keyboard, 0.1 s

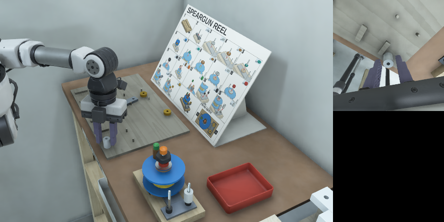R -166 608 714, -3 99 -12, 97 0 -23, 31. Base. Camera 1503, 0 58 81, 100 0 0

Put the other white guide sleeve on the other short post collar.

> x31
